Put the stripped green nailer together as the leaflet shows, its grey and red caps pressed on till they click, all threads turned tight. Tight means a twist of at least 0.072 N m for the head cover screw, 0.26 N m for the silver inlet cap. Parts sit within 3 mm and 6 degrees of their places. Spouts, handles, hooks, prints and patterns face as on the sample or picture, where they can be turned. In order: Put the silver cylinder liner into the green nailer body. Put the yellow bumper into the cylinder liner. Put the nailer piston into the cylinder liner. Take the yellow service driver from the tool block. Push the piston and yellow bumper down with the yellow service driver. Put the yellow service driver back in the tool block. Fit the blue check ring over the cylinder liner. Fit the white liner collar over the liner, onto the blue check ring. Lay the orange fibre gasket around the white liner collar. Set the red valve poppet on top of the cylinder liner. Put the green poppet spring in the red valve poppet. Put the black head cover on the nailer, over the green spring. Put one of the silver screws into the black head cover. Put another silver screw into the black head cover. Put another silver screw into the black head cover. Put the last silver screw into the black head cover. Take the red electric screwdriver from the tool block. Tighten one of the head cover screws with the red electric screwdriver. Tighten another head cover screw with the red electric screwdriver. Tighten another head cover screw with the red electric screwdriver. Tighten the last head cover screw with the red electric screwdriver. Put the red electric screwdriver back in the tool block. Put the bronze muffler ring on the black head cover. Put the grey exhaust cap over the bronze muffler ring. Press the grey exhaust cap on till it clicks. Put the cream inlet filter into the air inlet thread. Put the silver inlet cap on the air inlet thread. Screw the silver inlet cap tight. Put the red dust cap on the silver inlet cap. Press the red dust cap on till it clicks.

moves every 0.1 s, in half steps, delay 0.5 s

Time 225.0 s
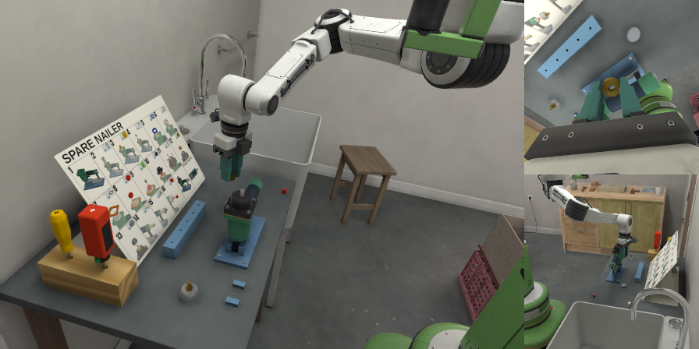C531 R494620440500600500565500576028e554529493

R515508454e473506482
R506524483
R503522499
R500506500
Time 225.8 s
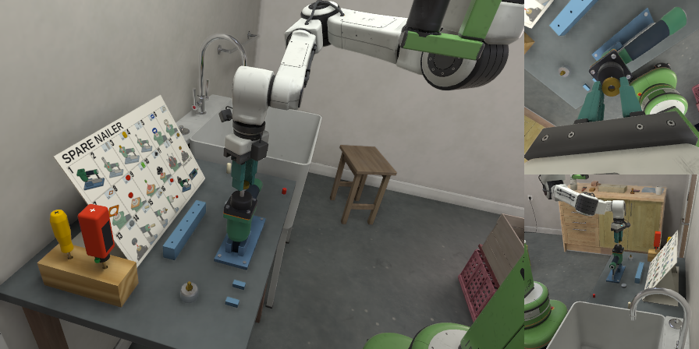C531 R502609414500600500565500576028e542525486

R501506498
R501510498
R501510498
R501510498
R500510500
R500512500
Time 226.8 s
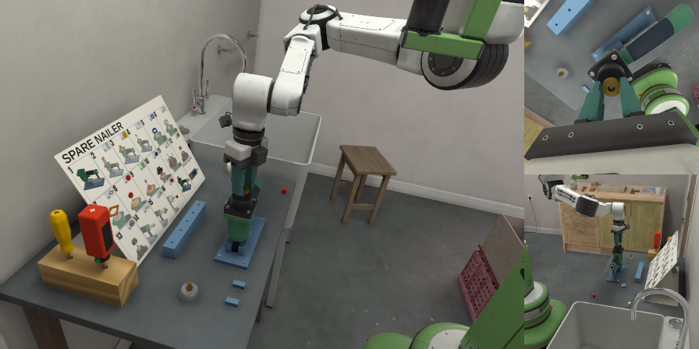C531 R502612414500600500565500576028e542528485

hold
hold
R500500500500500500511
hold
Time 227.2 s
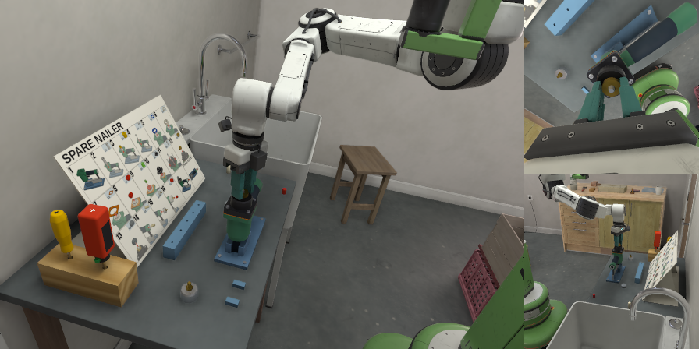C531 R502615414500600500565500576028e542530485

hold
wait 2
R501498498
hold
hold
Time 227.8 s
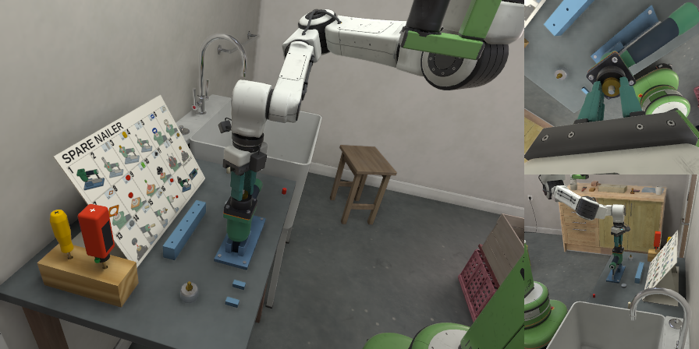C531 R502615414500600500565500576029e542530485

hold
R500488500
R500476504500500500511
R497456519
R494448542
R488472571
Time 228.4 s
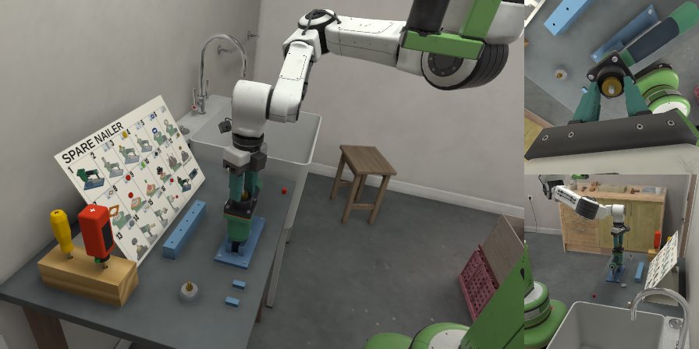C531 R502615414500600500565500576039e542530485

R485510594e555488537
R484538602
R484546602
R484552600
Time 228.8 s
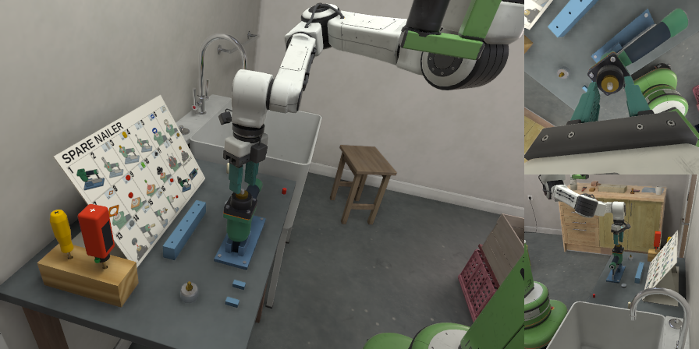C531 R501609416500600500565500576046e543527486

R485556598e536518517
R485564591
R486576580
R490590562
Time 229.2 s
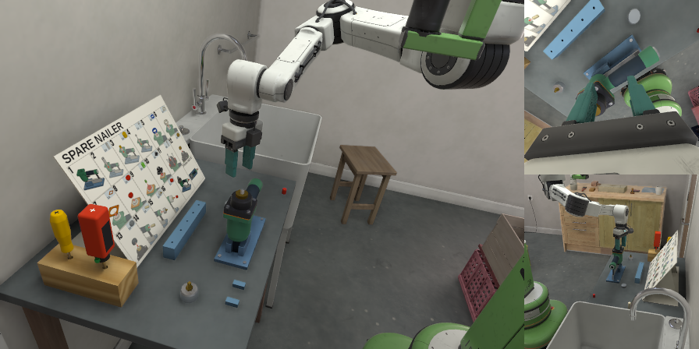C531 R498612435501600500565500576050e554524493

R493598548
R497600528
R498596512e493562483
R499576502e490546484
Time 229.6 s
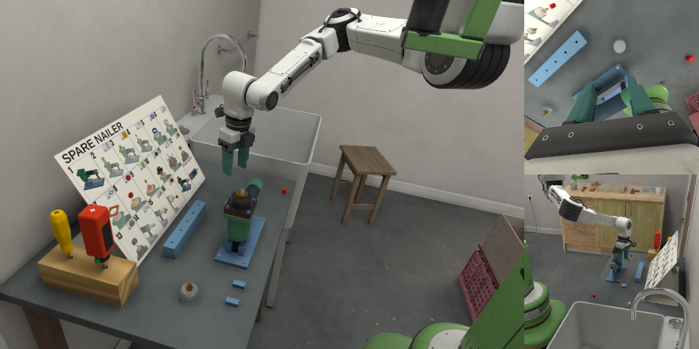C531 R495622453501600500565500576050e561528496

R500550500
R500524500
hold
hold
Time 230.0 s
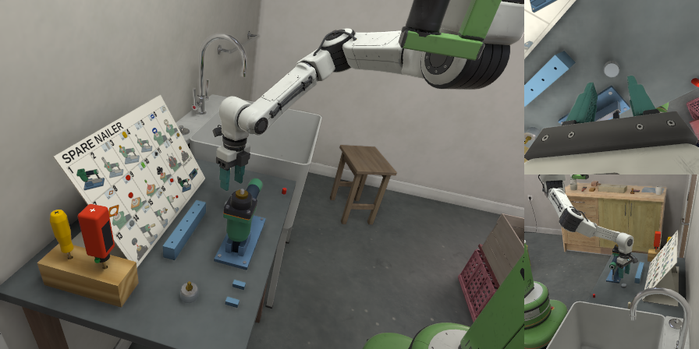C531 R494645464501600500565500576050e562541495

hold
R501516498
R502532496499500502500
R503538495
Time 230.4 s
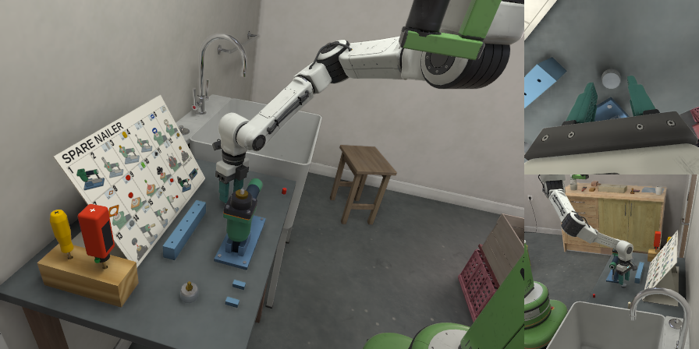C531 R493654464501600500565500576050e560549492

R501532498
R500520500
hold
hold
R501498498500500500474
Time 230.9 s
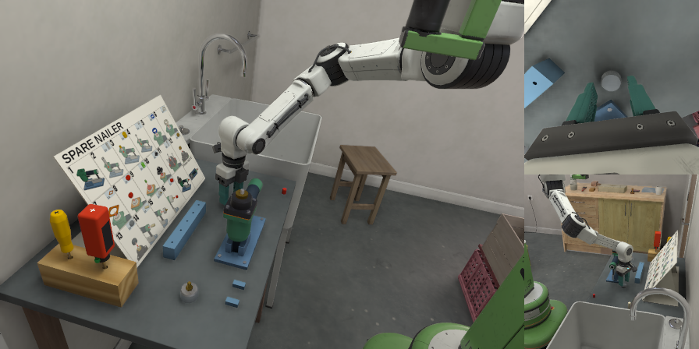C531 R494657464500600500565500576050e560551491

hold
hold
R500500500
hold
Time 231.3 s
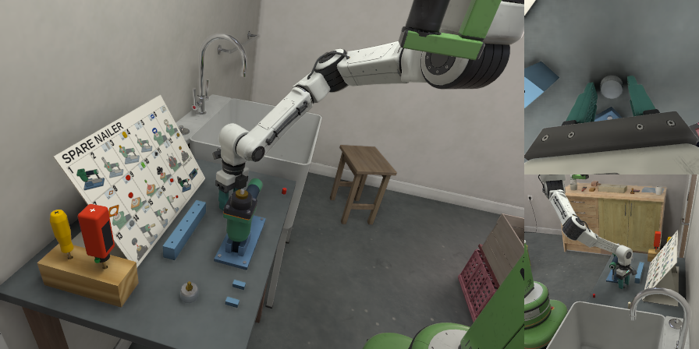C531 R494662464500600500565500576050e560554490

hold
hold
hold
R500494500
R500484500
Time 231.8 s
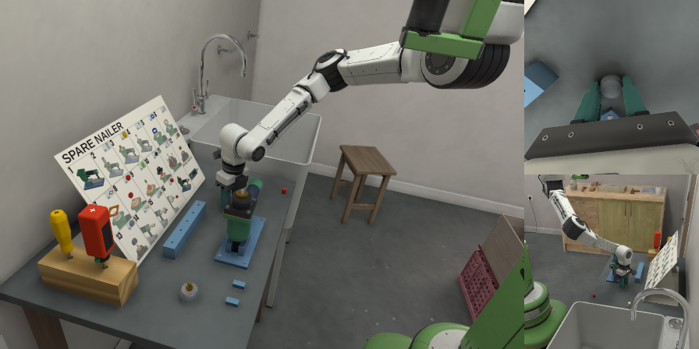C531 R494662464500600500565500576035e560554490

R500462500
R501438498
R502416492e505442521
R504404484e503432520
R507402470
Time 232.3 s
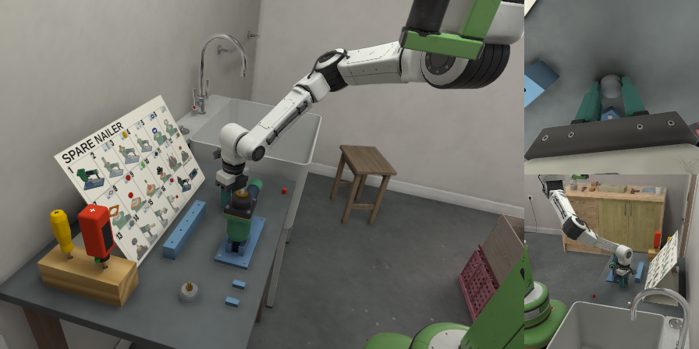C531 R494661464500600500565500576034e560554490

R507404456
R510414442
R510422433
R513430423
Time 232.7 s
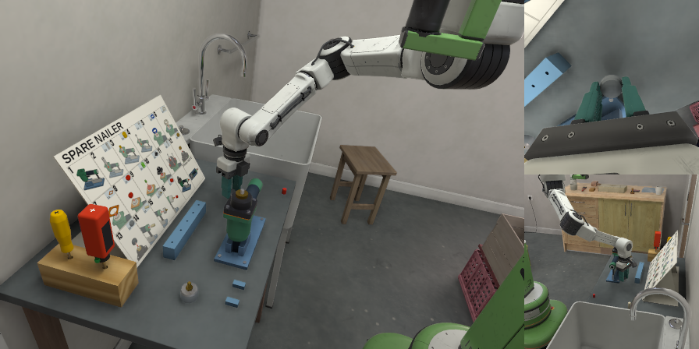C531 R494647463499600500565500576034e561546493

R513434419
R514438415e464468483
R514438415
R513438414
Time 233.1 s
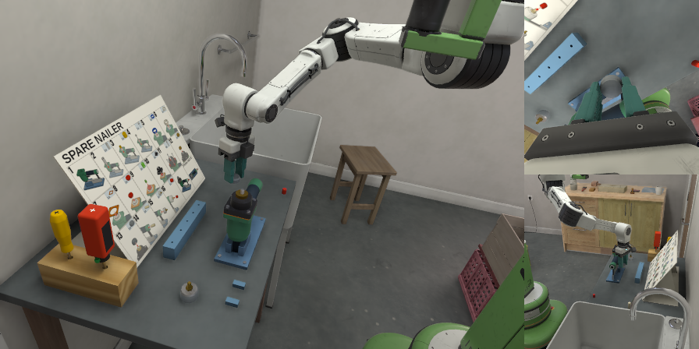C531 R496628453499600500565500576034e562534496

R513446414
R514464417
R513486426
R508510454e466510478
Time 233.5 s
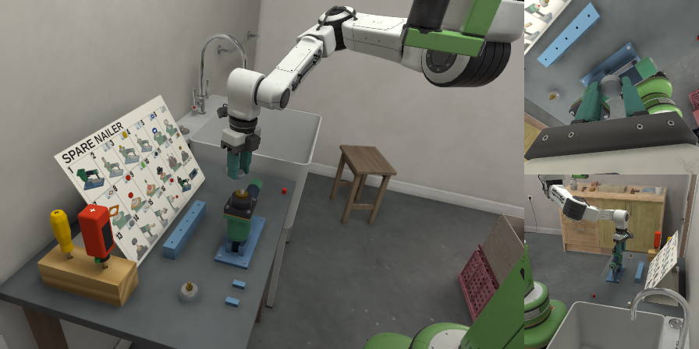C531 R498614436500600500565500576034e556528494

R502524483
R501520498
hold
hold
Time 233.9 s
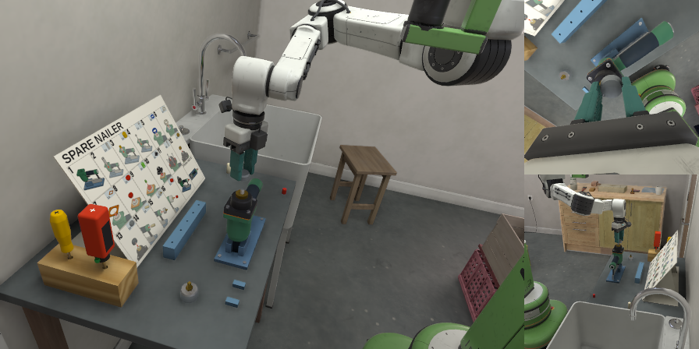C531 R501605418500600500565500576034e547524489

hold
R500500500
R501502498501500498500
R501504498
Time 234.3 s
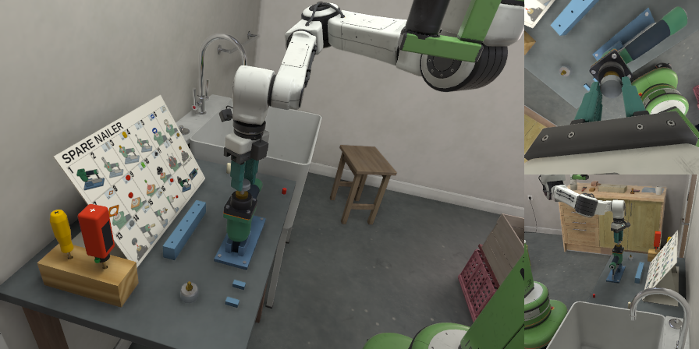C531 R502608414500600500565500576034e543526486

R501508498
R501510498
R501512498
R500512500
R500512500
R500510500
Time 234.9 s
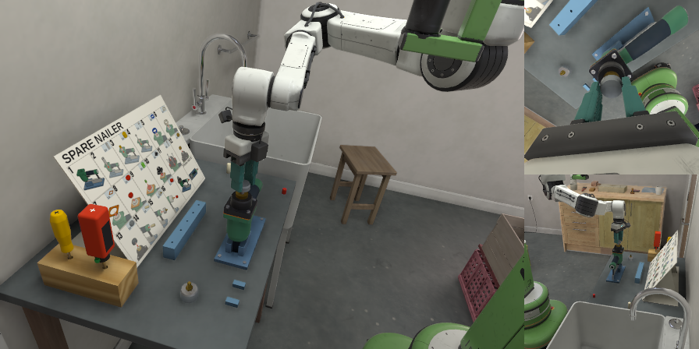C531 R502609414500600500565500576034e543527486

R500508500
hold
hold
R500500500
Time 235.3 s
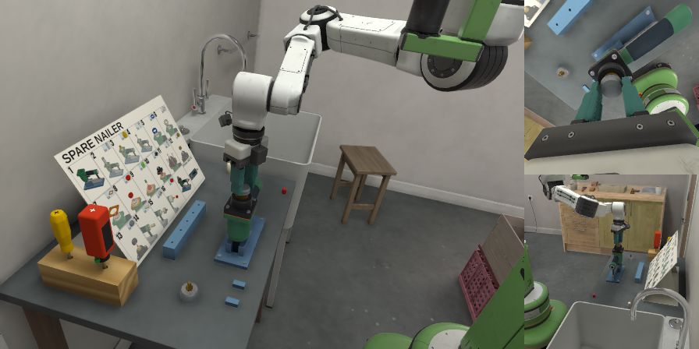C531 R502612414501600500565500576034e542528485

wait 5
R500508500
R502516501
hold
R502516501
hold
hold
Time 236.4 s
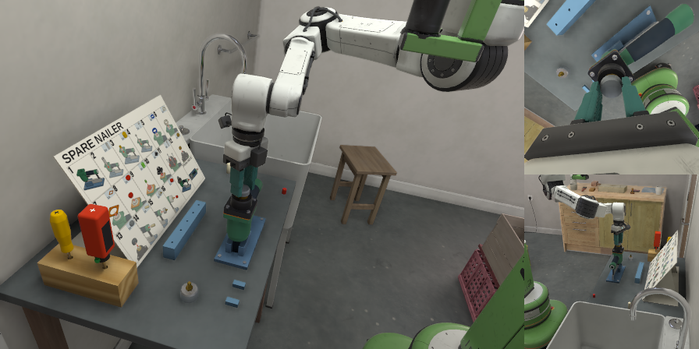C531 R502612414501600500565500576034e542529485

R503508499
R503502499501500498511
R503500499
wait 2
R500500500
hold
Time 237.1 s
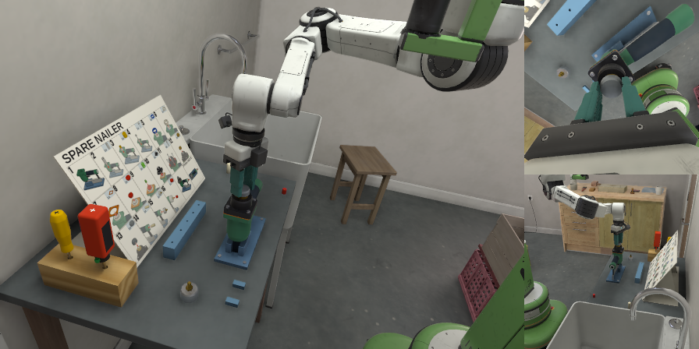C531 R502612414500600500565500576034e542529485

R500498500
R500486500
R500478500499500502469
R500482500
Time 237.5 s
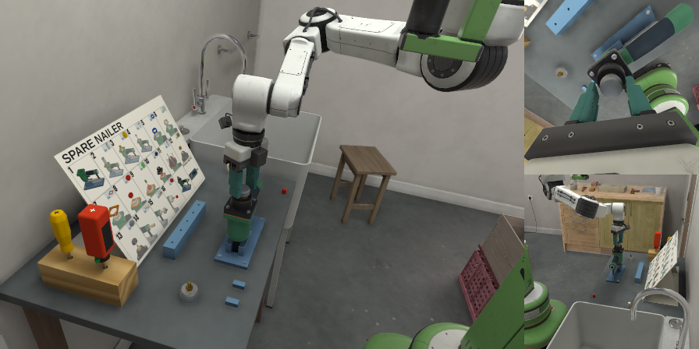C531 R502612414501600500565499576045e542529485

hold
hold
hold
hold
R500502500
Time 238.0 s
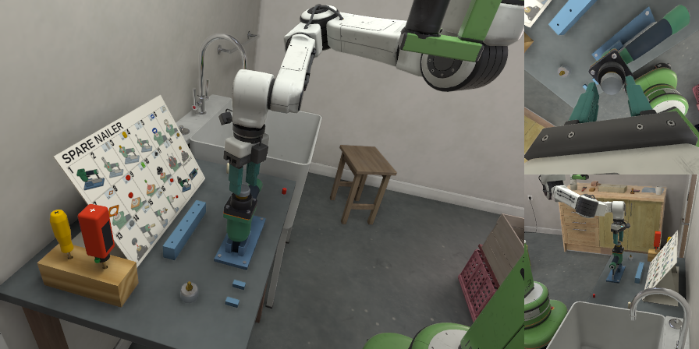C531 R502610414500600500565500576045e542528486

R500510500
R500520500
R500528500
R502536501
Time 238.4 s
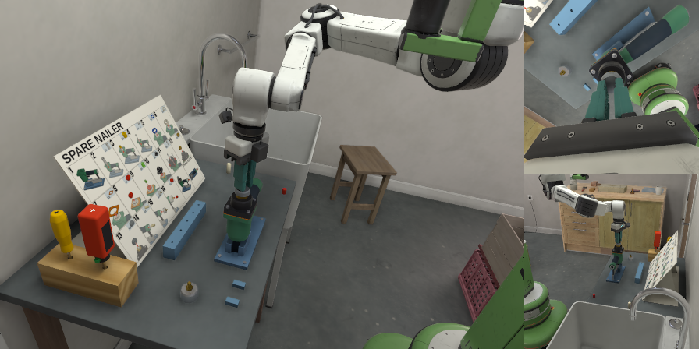C531 R502609414500600500565500576014e543527486

R500536500
hold
hold
R500516500
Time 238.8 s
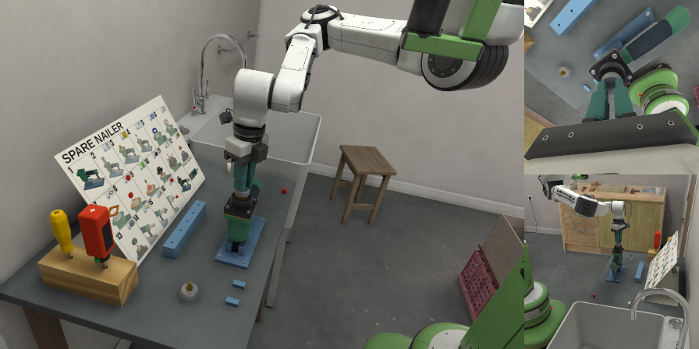C531 R502610414500600500565500576014e543528486

R500496504499502497516
R497480532502504501500
R491472565503506504500
R487490590503508504500e555474537
R484514602504508505500e557488534
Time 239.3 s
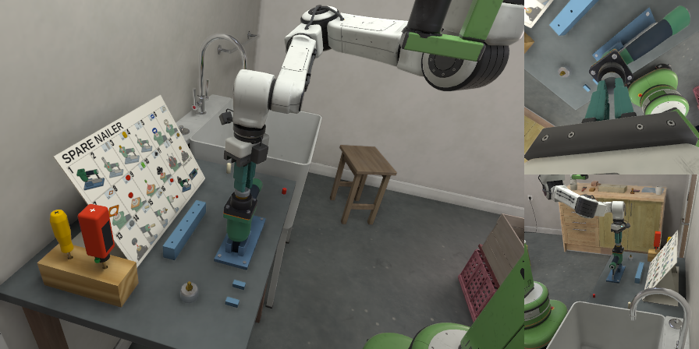C531 R502610414500600500565500576014e543528486

R486530605504508505500e556502531
R486534605503508504500e552510527
R486536605504506502500
R484536604504506505500
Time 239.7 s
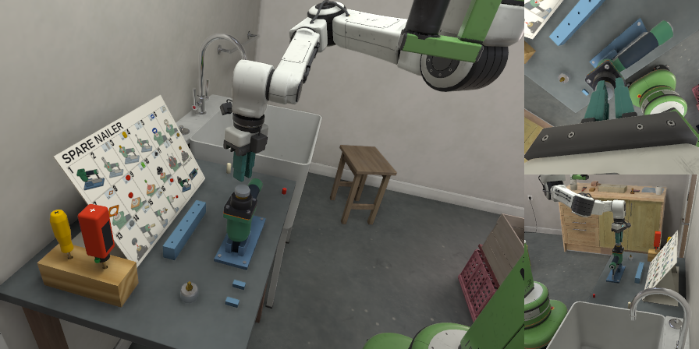C531 R500607423499600501567500574020e547525489

R484536604504506505500
R487536604503508504500
R487536604504508502500e523512507
R484536604505506503500e520510506
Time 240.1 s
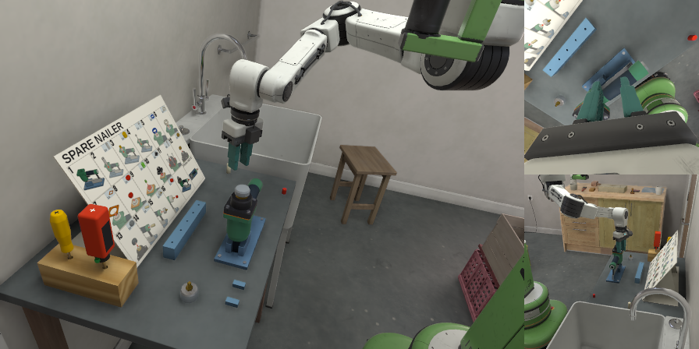C531 R497613445497600504571500570030e559524495

R484536604504506505500e516516504
R485536603504506505500e514520503
R487534604504506505500e506522501
R485536603504506505500
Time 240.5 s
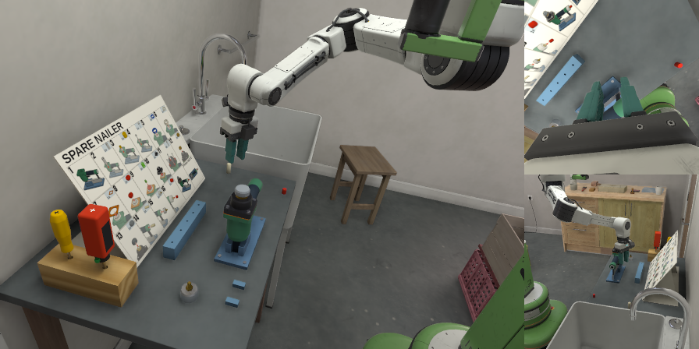C531 R494620467495600506575500566030e567528498

R485538603504508505500
R485544598504508505500
R488554584505508503500
R490560567504506502500
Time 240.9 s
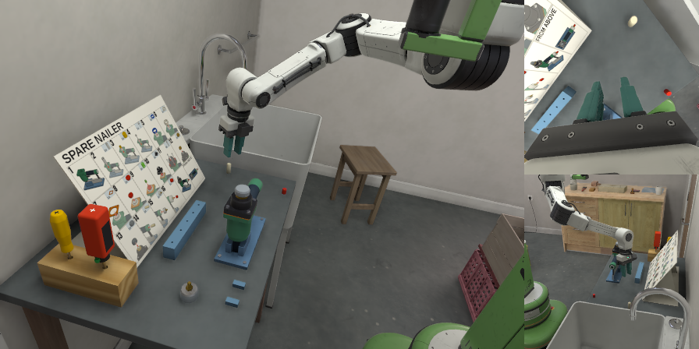C531 R491628489493599509578499563030e570531499

R493554539504504502500e479538485
R497542514e486526488
R500524500
hold
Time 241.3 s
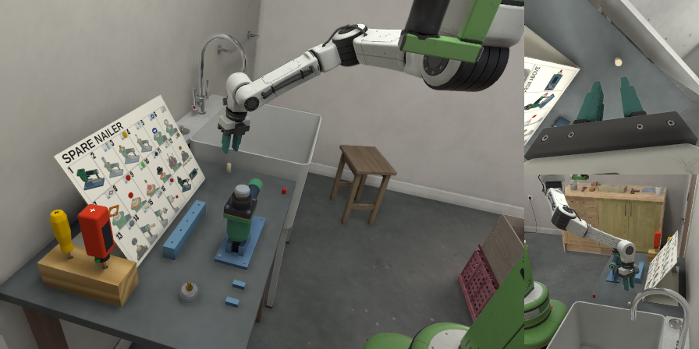C531 R489636507491599512580500559030e570538498

hold
hold
R501516498499500502500
R502532496e495518488
